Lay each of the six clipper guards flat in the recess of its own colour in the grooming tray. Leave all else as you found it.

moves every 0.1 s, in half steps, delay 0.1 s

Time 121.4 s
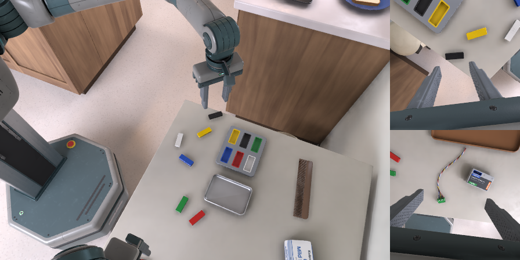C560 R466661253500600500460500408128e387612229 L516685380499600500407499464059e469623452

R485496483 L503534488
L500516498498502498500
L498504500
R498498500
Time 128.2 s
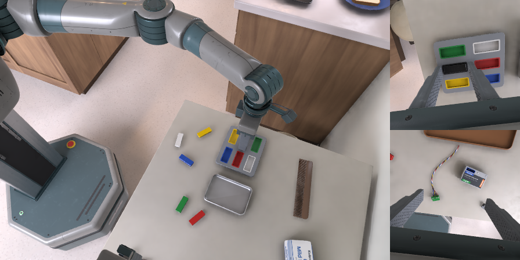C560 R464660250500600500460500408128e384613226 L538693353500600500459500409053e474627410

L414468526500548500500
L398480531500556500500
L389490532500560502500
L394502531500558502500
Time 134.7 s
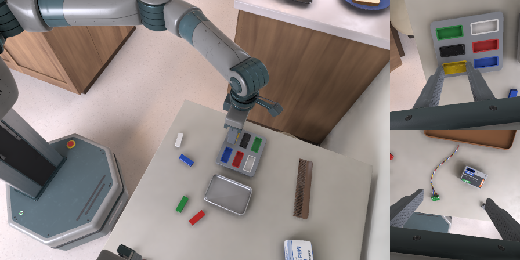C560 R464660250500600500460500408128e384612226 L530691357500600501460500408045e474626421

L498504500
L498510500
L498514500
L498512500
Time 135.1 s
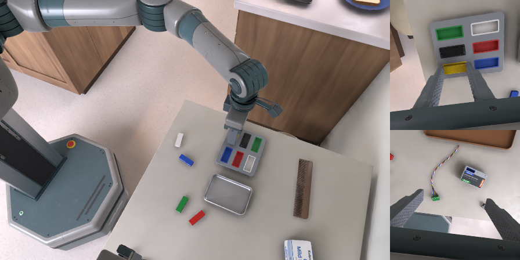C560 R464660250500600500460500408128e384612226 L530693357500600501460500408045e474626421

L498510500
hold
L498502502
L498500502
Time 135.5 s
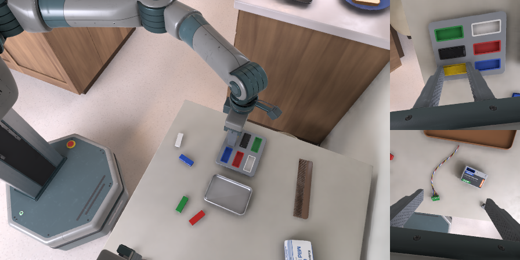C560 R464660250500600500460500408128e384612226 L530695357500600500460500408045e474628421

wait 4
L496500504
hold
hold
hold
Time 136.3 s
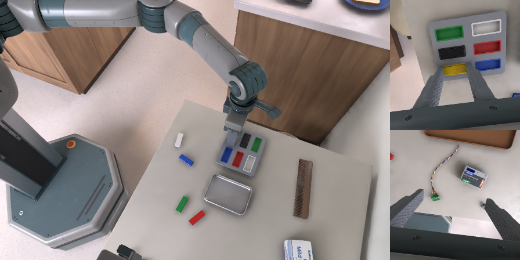C560 R464660250500600500460500408128e384612226 L530695357500600500460500408045e474628422

L498500502
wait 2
L498500502500500500510
L498500502500500500508
hold
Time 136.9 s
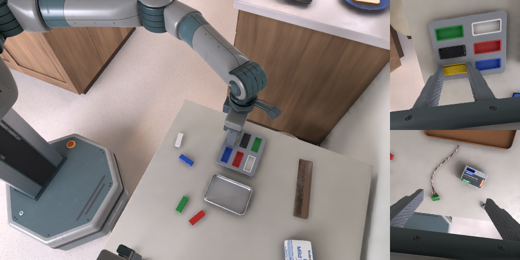C560 R464660250500600500460500408128e384612226 L530695357500600500460500408055e474628422

hold
L498494500
L496482500500498500500
L486470495500488500500
L469462486500472500500
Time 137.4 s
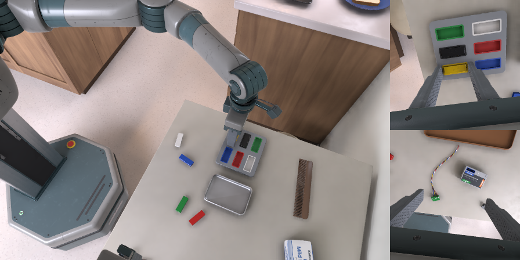C560 R464660250500600500460500408128e384612226 L530694357500600500460500408053e474628422

L450464476500452500503
L434470469500436500500e500484502
L426478467500424500500
L422486464500420500500
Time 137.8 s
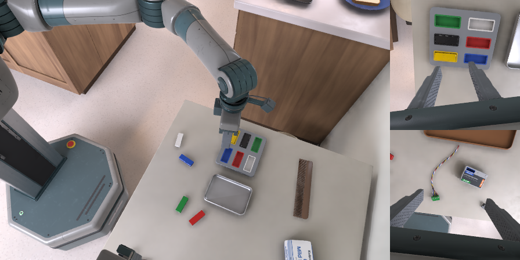C560 R464660250500600500460500408128e384612226 L524689354500600500482500402056e474625423

L418490462500418502503
L419496460500418502500
L419500460500418502500
L419504460500418500500e501504484
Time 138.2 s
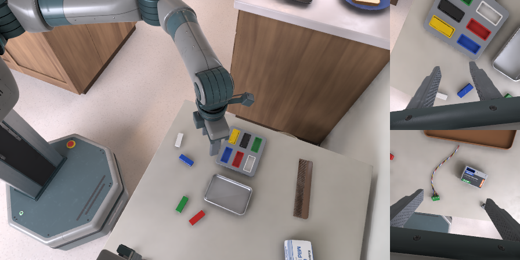C560 R464660250500600500460500408128e384612226 L509687346500600500535500406059e474624424

L422508464498422500500e501502484
L430512467498430500500
L446518476498444502500
L463518483500462502500
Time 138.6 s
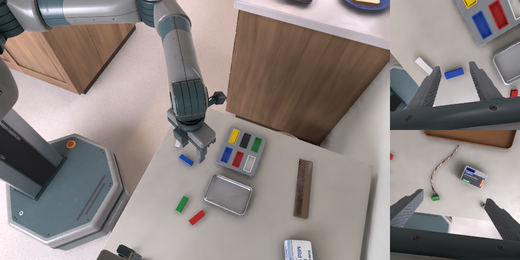C560 R463661250500600500460500408128e384612226 L497689340501600500571500430059e474624423

L476516492500478502500
L488510497500490500500
hold
hold
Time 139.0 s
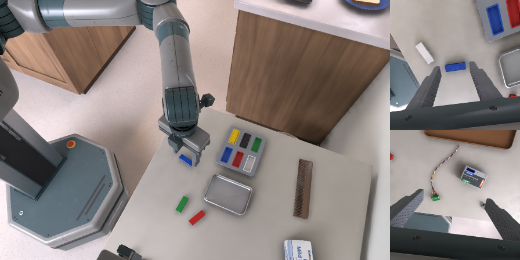C560 R464660250500600500460500408128e384612226 L493692338500600500580500440059e474626422

hold
L496506500
L496514498
L496520498
L498520500
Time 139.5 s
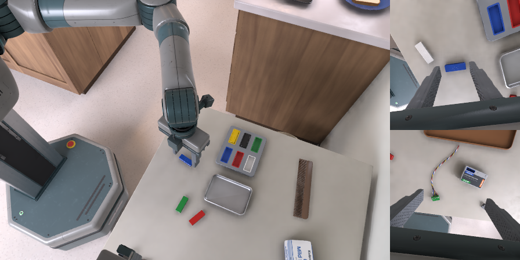C560 R464660250500600500460500408128e384612226 L493693338500600500580500440059e474627421

L498514502
L500508502
hold
hold
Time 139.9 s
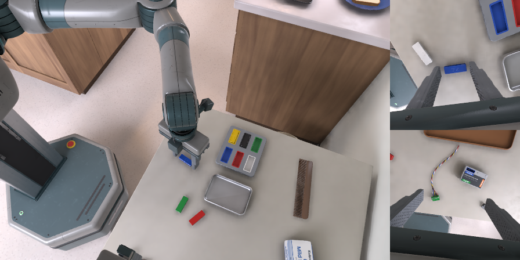C560 R464660250500600500460500408128e384612226 L493696338500600500580500440059e474628421

L498500500
L498500500500500500481
hold
L498498502
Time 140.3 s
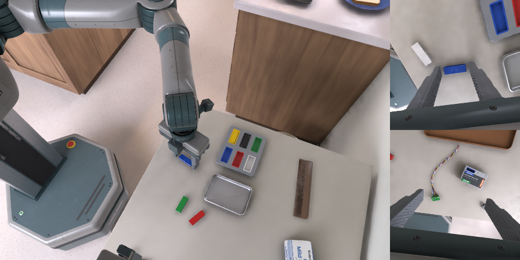C560 R464660250500600500460500408128e384612226 L493696338500600500580500440045e474629421

L498498502500500500492
L498498502500500500490
L498498502500500500490
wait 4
L500486500
L502474502500504500500
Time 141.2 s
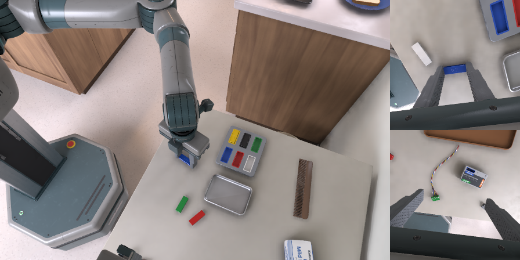C560 R464660250500600500460500408128e384612226 L493696338500600500580500440045e474629421

L514462503500518500500
L526460504500536500500
L542464505500556500500
L554470506500570500500e499484484
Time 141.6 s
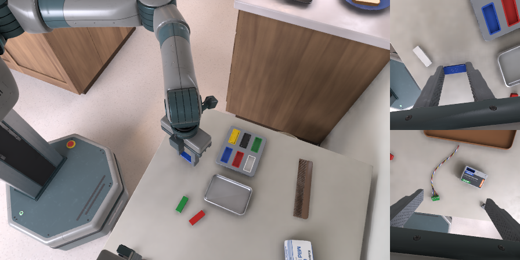C560 R464660250500600500460500408128e384612226 L495691338500600500574500433045e474626421

L562478508500578498500e499484482
L564484509500582498500
L563492511500584498500
L563496511500584498500
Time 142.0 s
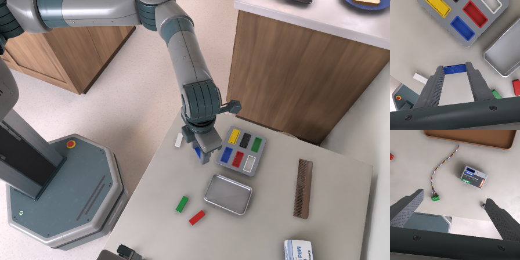C560 R464660250500600500460500408128e384612226 L505687339500600500540500408045e474624419

L564502509500584498500
L562506508500582498500
L556512508500574498500
L548516507500564498500
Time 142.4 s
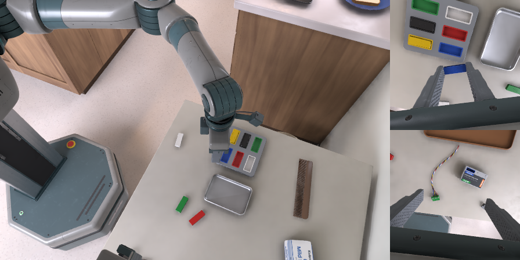C560 R464660250500600500460500408128e384612226 L516688341500600500492500400045e474624415

L534518504500546498500
L522518504500530498500
L510512503
hold
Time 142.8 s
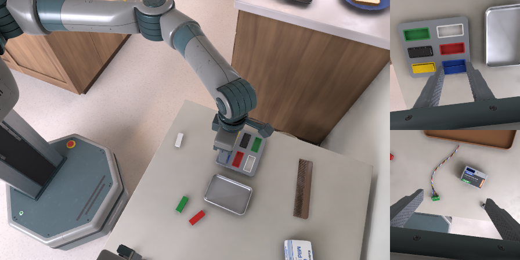C560 R464660250500600500460500408128e384612226 L523691341500600500462500407045e474626412

L500500502500502500500
hold
hold
hold
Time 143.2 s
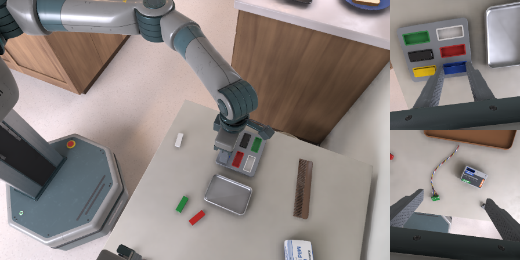C560 R464660250500600500460500408128e384612226 L523692341500600500460501409045e474627411

L496504500e501500492
L496510500e501504492
L496512500e499506492
L498514502e498510494
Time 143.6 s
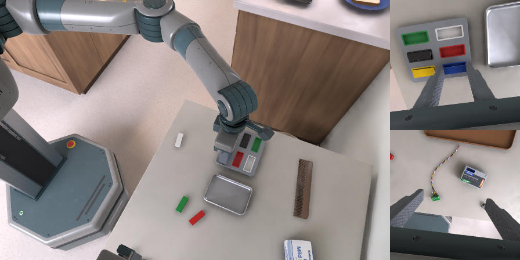C560 R464660250500600500460500408128e384612226 L523693341500600500460501409045e474626411

L498510502
L498506502
L498502502
hold
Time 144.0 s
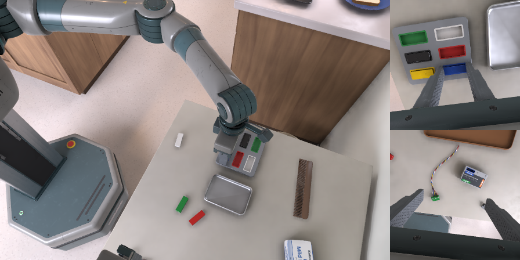C560 R464660250500600500460500408128e384612226 L523695341500600500460500409045e474627411

hold
L498500502500500500510
L498500502500500500508
hold
hold
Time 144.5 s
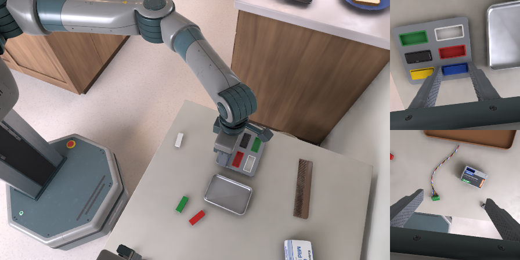C560 R464660250500600500460500408128e384612226 L523695341500600500460500409054e474628411

L498494502
L498484502
L485472507500498498500
L463460515498494498500
L432460527498490496504
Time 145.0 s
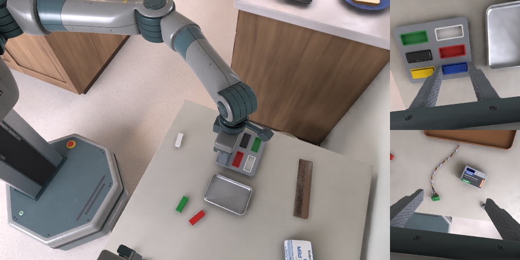C560 R464660250500600500460500408128e384612226 L523693341500600500460500408053e474627412

L405466539496486494500e499486592
L384476546497484492500e495490604
Re506500504 L374488551497482492500e493494600
L376502549497482492500
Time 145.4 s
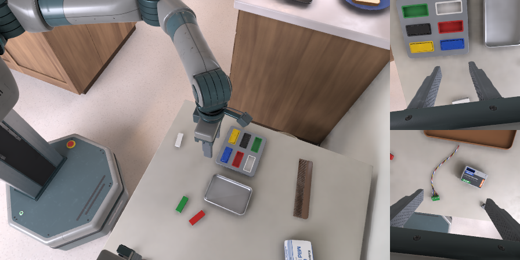C560 R464660250500600500460500408128e384612226 L512688346504600499465500406057e474624427

L391512542496484494500
L416520532498488496500
L442522522
L469518512
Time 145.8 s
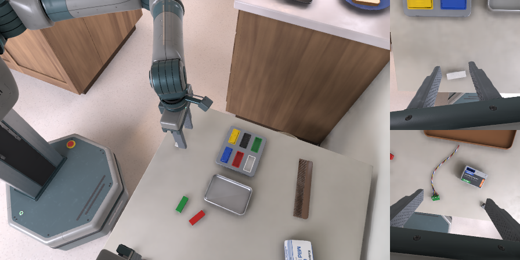C560 R463660250500600500460500408128e384612226 L491689354511599497475500403057e472625440

L484512505
hold
hold
hold
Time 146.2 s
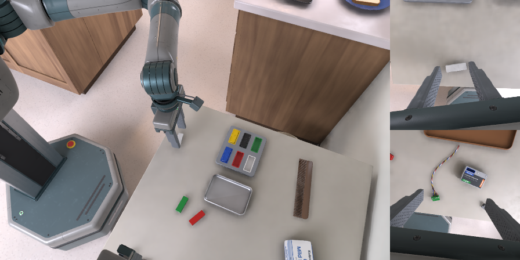C560 R464660250500600500460500408128e384612226 L488691355510599498477500403057e472626442

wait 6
L498504498
L498512496
L498518498
L498520500
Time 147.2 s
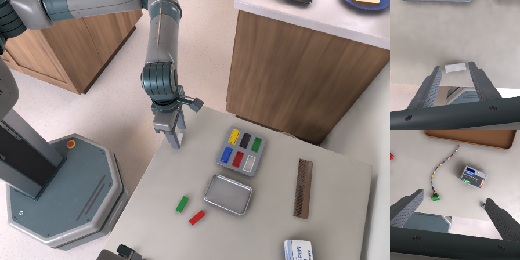C560 R464660250500600500460500408128e384612226 L487692355510599498477500403057e472627441

L498514500
L500510500
hold
hold
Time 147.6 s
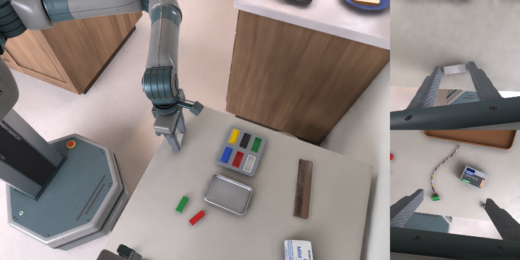C560 R464660250500600500460500408128e384612226 L487695355510599498477500403057e472628441

hold
L498498502500500500483
hold
hold
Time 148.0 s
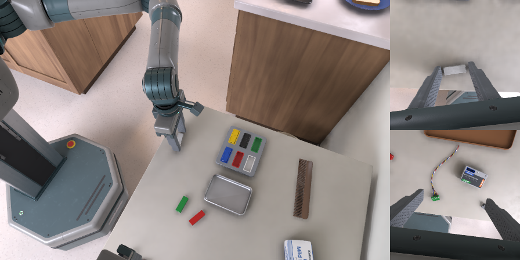C560 R464660250500600500460500408128e384612226 L488696355510599498477500403045e472629441

L498498500500500500491
L498498500500498500490
L498498500500498500490
hold
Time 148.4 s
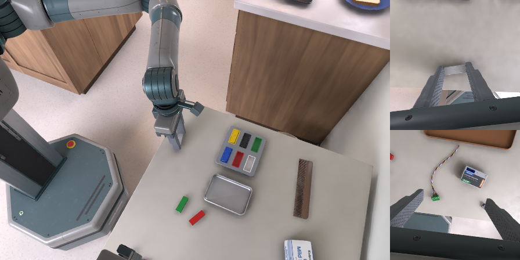C560 R464660250500600500460500408128e384612226 L487696355510599498477500403045e472629441

hold
L498486500
L504474498500502500500
L527462490500504500500
Re506500504 L556458478500506500500e506476468
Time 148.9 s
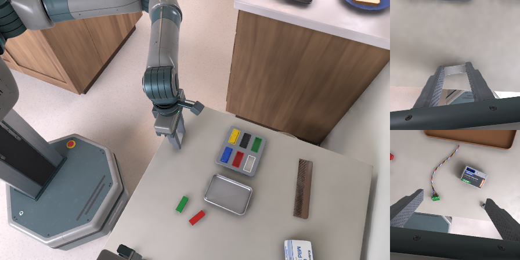C560 R464660250500600500460500408128e384612226 L488694355510599498477500403045e472628441

L591462462500510500500e508478448
L616468452500512498500e509484428
L632478447500514498500e508490412
L636486445500514496500e507498396
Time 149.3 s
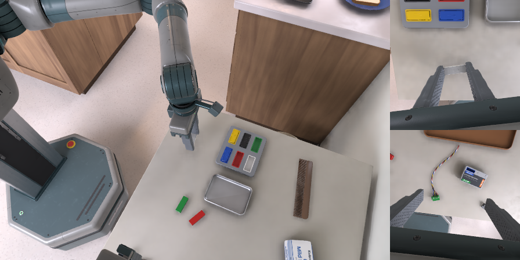C560 R464660250500600500460500408128e384612226 L501688349509600497472500404045e473624434

L636496447498514496500e504498388
L630502447498514496500
L620510452498512496500
L607514457500512496500
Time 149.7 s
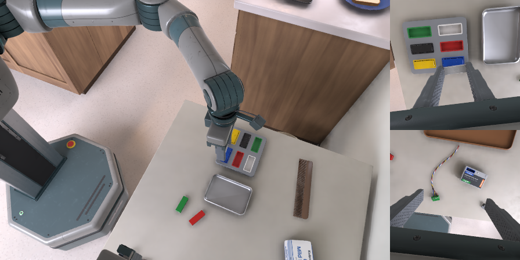C560 R464660250500600500460500408128e384612226 L524687340508600496464500407045e474623416

L578520469
L551522482
L525516492500502496500
hold
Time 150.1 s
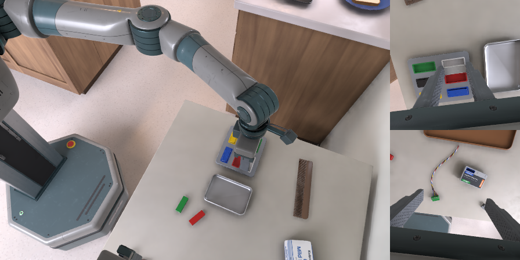C560 R464660250500600500460500408128e384612226 L539690334508600496460500409045e472625397

hold
hold
hold
L498498502
hold
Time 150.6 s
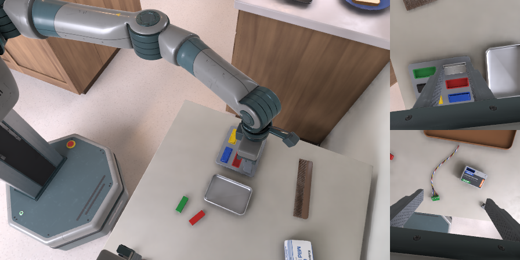C560 R464660250500600500460500408128e384612226 L540691334509600496459500409045e471626395

L496502502
L496508502
L496514504
L496514504
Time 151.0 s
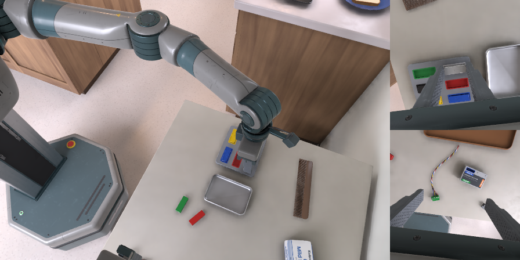C560 R464660250500600500460500408128e384612226 L540692333509600496459500409045e471626395

L496512504
L496508502
hold
hold
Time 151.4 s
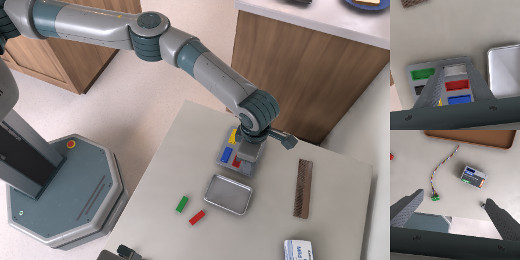C560 R464660250500600500460500408128e384612226 L540694334509600496459500409045e471628395

hold
hold
hold
L496498504
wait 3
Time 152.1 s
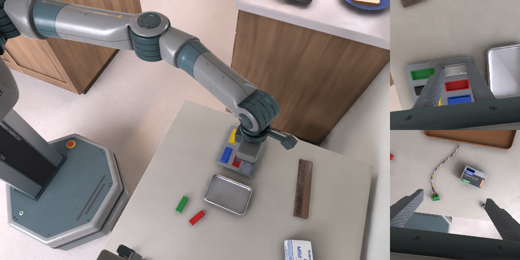C560 R464660250500600500460500408128e384612226 L540694334509600496459500409045e471628395

L496498504500500500510
L498498504500500500508
hold
hold
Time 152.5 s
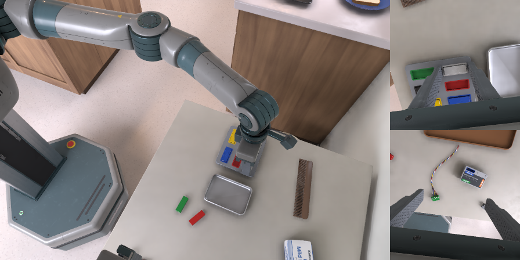C560 R464660250500600500460500408128e384612226 L540694334509600496459500409055e471628396

L496494502
L496484500
L486474493500504500500
L468464474500510500500
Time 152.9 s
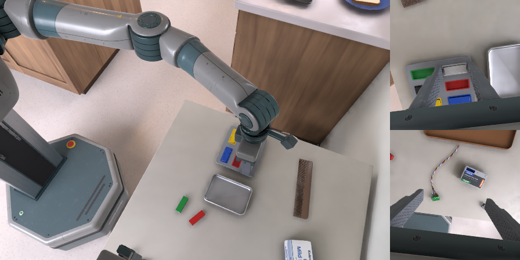C560 R464660250500600500460500408128e384612226 L540694334509600496459500409053e471627396

L443464452502518502503
L421468428504526504500e489484459
L404476411504532506500e486486445
L395484402504536506500e482490439
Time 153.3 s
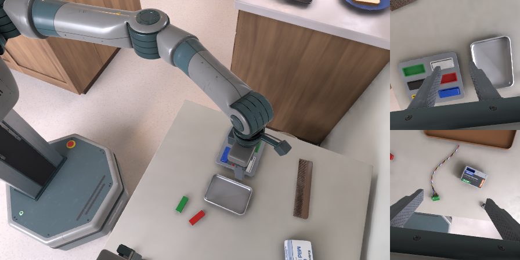C560 R464660250500600500460500408128e384612226 L533689327508600496451500413056e471625394

L393494400503536508503e477498428
L393500402504536506500
L396506406506534506500
L408514417506532506500
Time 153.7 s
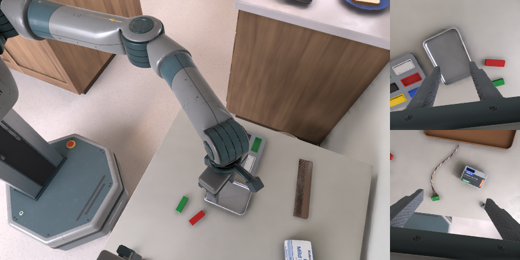C560 R464660250500600500460500408128e384611226 L516687310503600498434500425059e468623385

L425518433504526504500
L449520454502516504500
L470518476500510502500
hold
